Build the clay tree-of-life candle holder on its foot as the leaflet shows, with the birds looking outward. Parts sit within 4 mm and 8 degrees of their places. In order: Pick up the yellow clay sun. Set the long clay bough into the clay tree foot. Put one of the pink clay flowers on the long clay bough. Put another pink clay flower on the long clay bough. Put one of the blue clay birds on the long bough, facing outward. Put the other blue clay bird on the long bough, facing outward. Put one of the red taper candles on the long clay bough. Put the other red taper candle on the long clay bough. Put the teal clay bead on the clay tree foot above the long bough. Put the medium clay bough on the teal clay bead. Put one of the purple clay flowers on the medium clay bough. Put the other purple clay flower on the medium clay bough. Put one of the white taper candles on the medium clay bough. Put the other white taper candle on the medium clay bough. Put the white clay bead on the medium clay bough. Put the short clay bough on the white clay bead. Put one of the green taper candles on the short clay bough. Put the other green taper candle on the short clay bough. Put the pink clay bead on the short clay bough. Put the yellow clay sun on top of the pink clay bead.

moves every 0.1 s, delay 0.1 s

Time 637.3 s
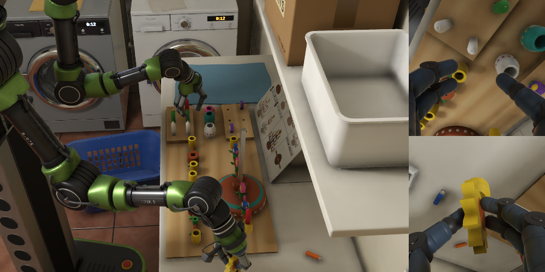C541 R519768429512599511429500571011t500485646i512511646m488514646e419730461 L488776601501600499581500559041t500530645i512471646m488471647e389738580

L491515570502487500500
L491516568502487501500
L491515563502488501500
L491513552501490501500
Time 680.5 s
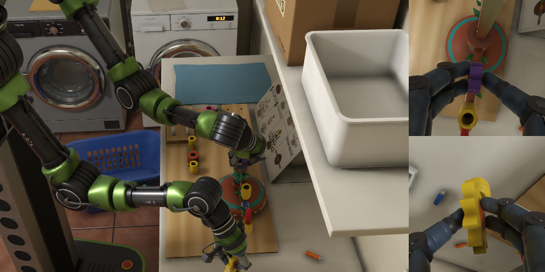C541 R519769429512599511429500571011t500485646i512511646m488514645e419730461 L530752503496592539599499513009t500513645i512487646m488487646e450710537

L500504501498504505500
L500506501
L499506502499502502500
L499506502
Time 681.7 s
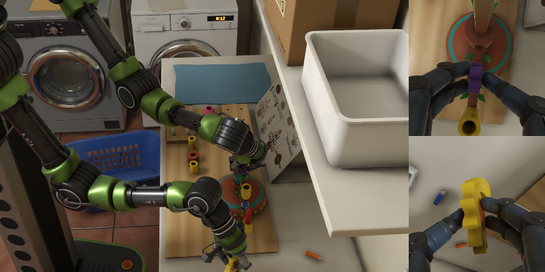C541 R519769429512599511429500571011t500485646i512511646m488514645e419730461 L530758503493592538600504509009t500513645i512487646m488487646e451710537

hold
L499498501t500491496i500509496m500509496
Lt500497499i500503499m500503499
Lt500501500i500499500m500499500
L499499501t500502500i500498500m500498500
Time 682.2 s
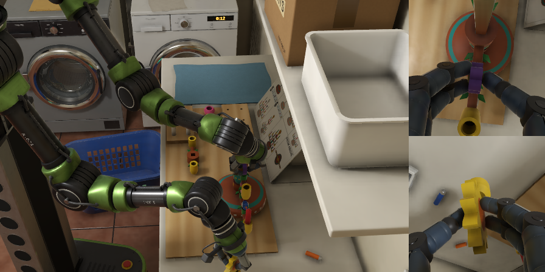C541 R519769429512599511429500571011t500485646i512511646m488514645e419730461 L530758503493592538600504509011t500515645i512486647m488486646e451710537

Lt500503500i500497500m500497500
Lt500504500i500496500m500496500
Lt500512500i500488500m500488500
L499497502t500514500i500486500m500486500
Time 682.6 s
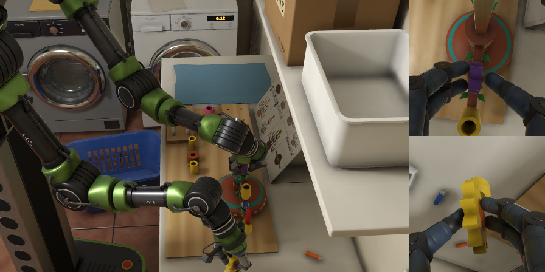C541 R519769429512599511429500571011t500485646i512511646m488514645e419730461 L530758503493592538600504509022t500520645i512481647m488481647e451710537

L499491502
L498483502
L496476502
L491473504500500499500
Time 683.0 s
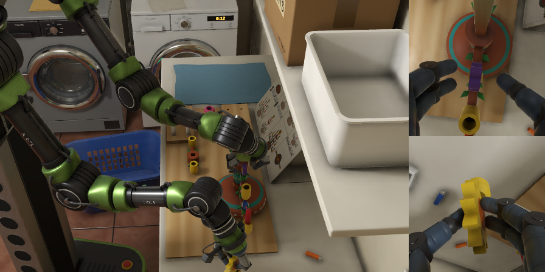C541 R519769429512599511429500571011t500485646i512511646m488514645e419730461 L530754503493592538600504509044t500531645i512470647m488470647e451710537

L480476509499500498500
L467482515498500496500
L455491524498500496500
L447498531498499495500
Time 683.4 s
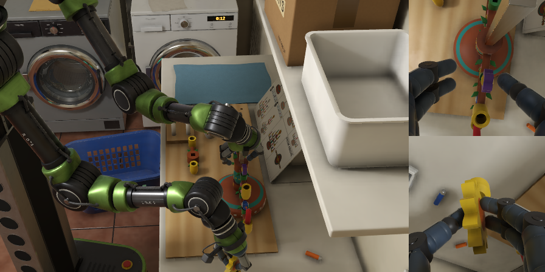C541 R519769429511599511429500571011t500485646i512511646m488514645e419730461 L522748506496593536600501508044t500531645i512470647m488469647e444718541

L446506539497499495500
L449512545497499496500
L456518550496499496500
L464521554496499497500
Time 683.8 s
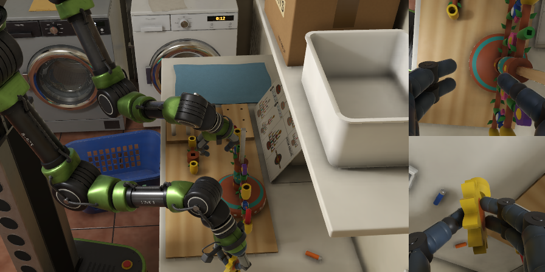C541 R519768429512599511429500571011t500485646i512511646m488514645e419730461 L506751519501595532599495509044t500531645i512470647m488469647e429730555

L473524558496498497500
L482526561496498497500
L491528563495497498500
L499528564495497498500
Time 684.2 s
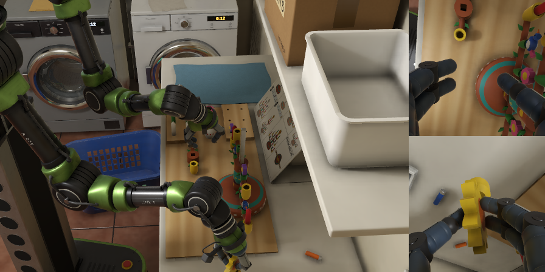C541 R519768429512599511429500571011t500485646i512511646m488514645e419730461 L500759538504596527599493512044t500531645i512470647m488469647e415737570

L507528564494497498500
L513528564494497498500
L519529563493496498500
L523529562493496499500
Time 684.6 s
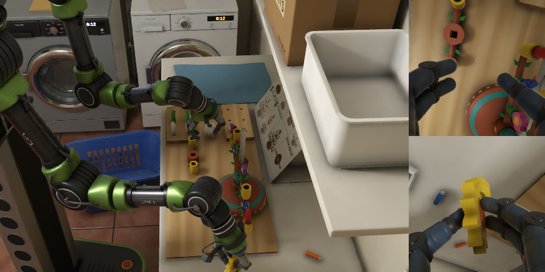C541 R519768429512599511429500571011t500485646i512511646m488514645e419730461 L503769558504598520598492516044t500531645i512470647m488469647e407738578

L527529561493496499500
L529528561493495500500
L532528560492495500500
L533528559492494500500
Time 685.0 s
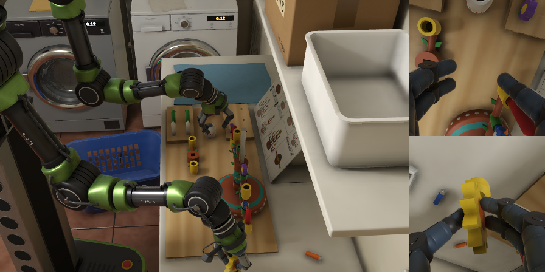C541 R519768429512599511429500571011t500485646i512511646m488514645e419730461 L513778577503599512597495522044t500531645i512470647m488469647e409738580

L534528557492494501500
L532527554492494501500
L526523545493495501500
L518518534495496501500
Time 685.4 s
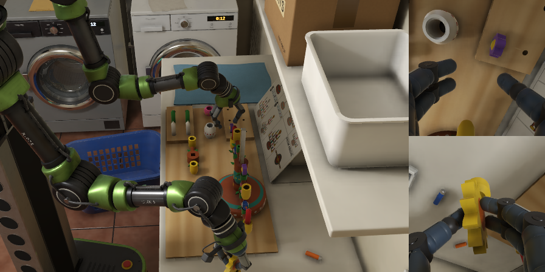C541 R519768429512599511429500571011t500485646i512511646m488514645e419730461 L523787594501600503596499528044t500531645i512470647m488469647e419737583

L510510520
L504504510
hold
Ri500485494m500482493
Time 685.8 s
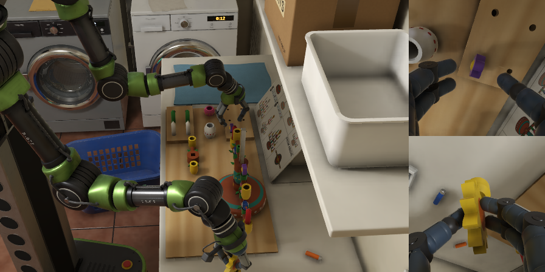C541 R519768429512599511429500571011t500485646i512511646m488514645e419730461 L526790600500600501595500530044t500531645i512470647m488469647e423736584

hold
hold
hold
hold
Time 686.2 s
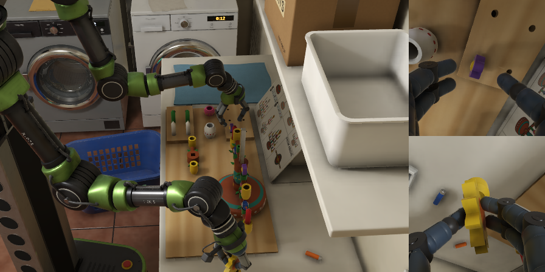C541 R519768429511599511429500571011t500485645i512512647m488515646e419730461 L526790600500600501595500530044t500531645i512470647m488469647e423736584

L500500498
hold
hold
hold
L499499500
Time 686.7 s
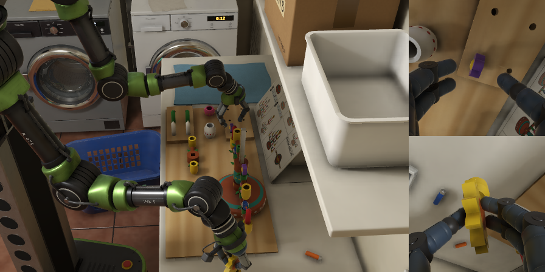C541 R519768429512599511429500571011t500485645i512512647m488515646e419730461 L526790599500600501595500530044t500531645i512470647m488469647e423736584

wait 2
L499505501499500499500t500496500i500505500m500505500
L498512501
L498518501t500496500i500505500m500505500
L498519501t500496500i500505500m500505500
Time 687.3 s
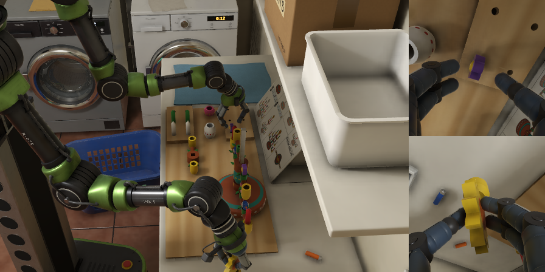C541 R519768429512599511429500571011t500485645i512512647m488515646e419730461 L526793599501600500595499530036t500528645i512474647m488474646e423736584

L499516500t500499500i500501500m500501500
L499511500t500496499i500504499m500503499
Lt500498500i500501500m500502500
L499502500t500496499i500504499m500504499
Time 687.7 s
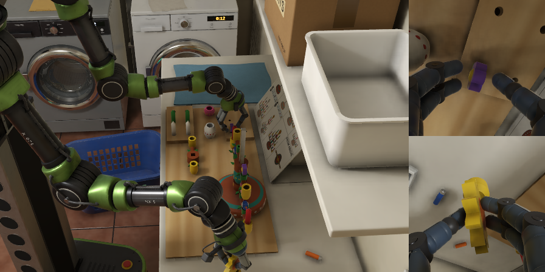C541 R519768429512599511429500571011t500485645i512512647m488515646e419730461 L526798599501600500595499530029t500524645i512478646m488477646e423736584

Lt500491497i500507498m500507498
Lt500499500i500501500m500501500
Lt500502502i500497501m500498501
Lt500505502
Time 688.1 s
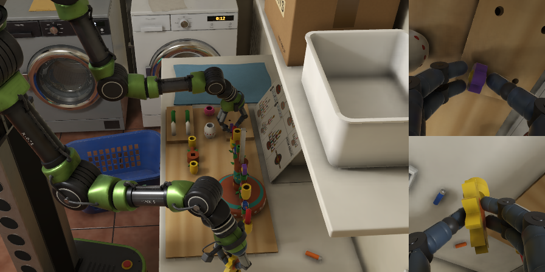C541 R519768429512599511429500571011t500485645i512512647m488515646e419730461 L526798599501600500595499530024t500521644i512480646m488480646e423736584

Lt500498501i500503501m500503501
Lt500496500
Lm500505500
Lt500495500i500505500m500505500
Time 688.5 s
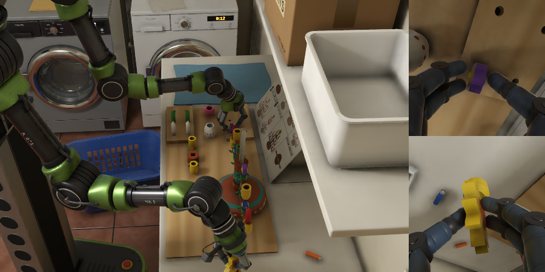C541 R519768429512599511429500571011t500485645i512512647m488515646e419730461 L526798599501600500595499530019t500519645i512482647m488482647e423736584

Lt500496500i500505500m500505500
Rt500520491i500484492m500481491 Lt500496500i500505500m500505500
Lt500495500i500506500m500505500
Lt500501500i500506500m500501500
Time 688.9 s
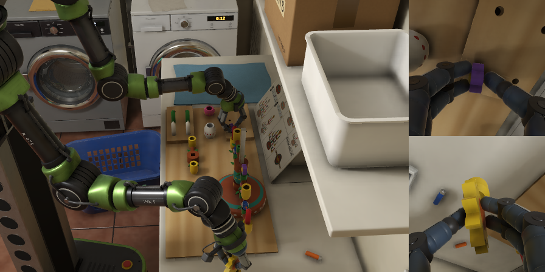C541 R519768429512599511429500571011t500485645i512512646m488515646e419730461 L526798599501600500595499530012t500516646i512487647m488486647e423736584

Lt500497499i500503499m500503499
Lt500491496i500506497m500507497
Lt500484493i500509495m500511495
Li500510495m500512495
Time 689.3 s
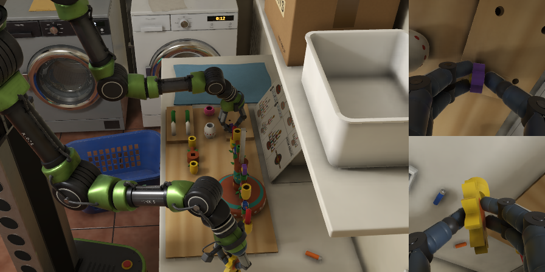C541 R519768429512599511429500571011t500485645i512512646m488515646e419730461 L526798599501600500595499530010t500515645i512488647m488487647e423736584

Li500511495
hold
hold
L499491500
L499483500
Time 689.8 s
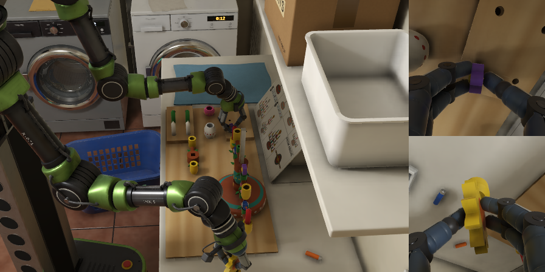C541 R519768429512599511429500571011t500485645i512512646m488515646e419730461 L526798599501600500595499530009t500514645i512488646m488487647e423736584

L499475499
L499470496
L496467487
L493464477
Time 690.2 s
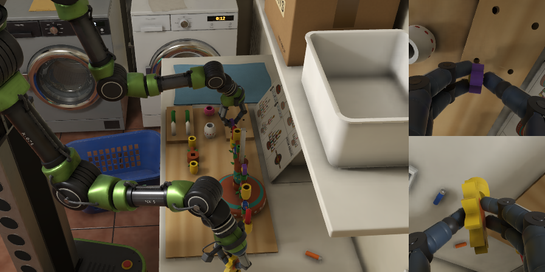C541 R519768429512599511429500571011t500485645i512512646m488515646e419730461 L526789598501600500595499530009t500514645i512488646m488487647e422736584

L488461465
L483458456500500499500
L479457451500501499500
L477457449
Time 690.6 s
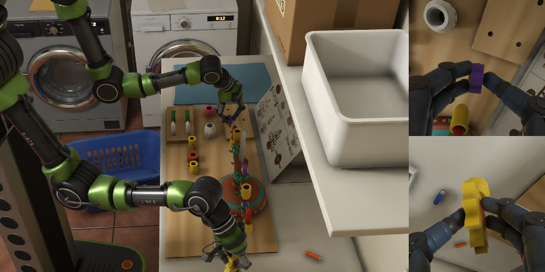C541 R519768429511599511429500571011t500485645i512512646m488515646e419730461 L522776585502600500595498530009t500514645i512488646m488487647e418737581

L477458448499503500500
L480459447499504501500
L485462446499505501500
L492464445500505501500
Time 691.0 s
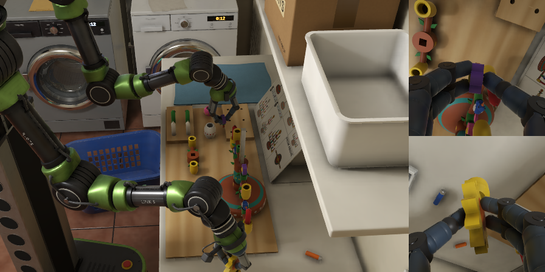C541 R519768429512599511429500571011t500485645i512512646m488515646e419730461 L515763568502600500596498526009t500514645i512488646m488487647e417737579

L501467444500506501500
L509471444500506501500
L519476444499507501500
L525480446499508501500
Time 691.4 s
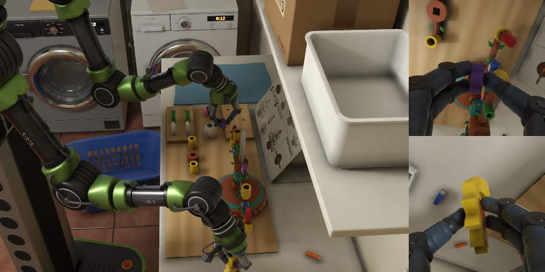C541 R519768429512599511429500571011t500485645i512512646m488515646e419730461 L517754550502600500598498520009t500514645i512488646m488487647e425735573

L529486452499508501500
L528492460500508501500
L521499473
L513504485500504500500
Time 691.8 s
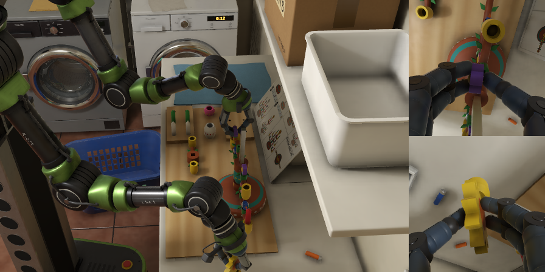C541 R519769429511599511429500571011t500485645i512512646m488515646e419730461 L527751536500600500599500511009t500514645i512488646m488487647e436730566

L505505494
L501503498499501499500
hold
L499500501
